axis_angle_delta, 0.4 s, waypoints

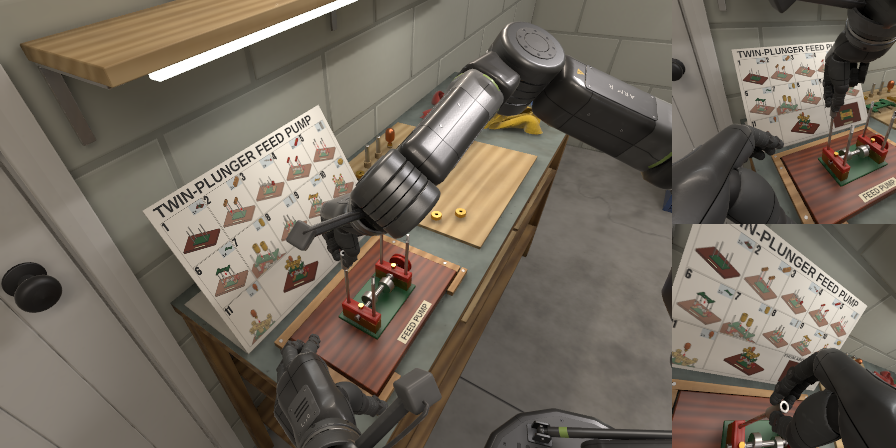R 564 -35 180, 3 -6 -100, 68 -73 7, 5, tips 15 36 123, 24 54 125, 7 57 125, -10 43 56, -22 42 51. L 519 139 152, -13 -60 -79, -89 43 -18, 96, tips 15 12 123, 21 -106 124, 4 -106 125, -13 -107 122, -28 -104 102. Base. Camera 426 362 610, 26 -71 -65, -96 -28 -8

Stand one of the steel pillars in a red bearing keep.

right position: 0.0 0.0 -1.0; gripper: 0.0; thumb: 0.2 0.9 -0.2; index: -0.1 -0.4 -0.1; middle: -0.1 -0.4 -0.2; ring: 0.0 0.0 0.0; little: 0.0 0.0 0.0
left position: 0.0 -0.1 0.0; rotation: 1.00 0.07 -0.01 0.2
base: 0.0 0.0 0.0
